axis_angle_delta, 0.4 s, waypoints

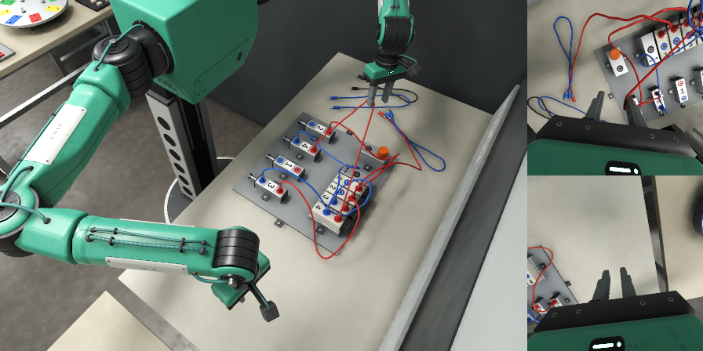R 567 -443 212, 1 2 -100, -12 -99 -2, 20. L 533 241 225, 11 -10 -99, -54 -84 3, 40. Base. Camera 731 -589 956, -35 45 -82, 80 60 -1

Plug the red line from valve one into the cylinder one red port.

right position: -0.1 0.2 0.1; rotation: -0.93 -0.36 0.02 0.2
left position: 0.0 0.7 0.4; rotation: 0.99 0.11 -0.01 0.7; gripper: 3.6
base: 0.0 0.0 0.0
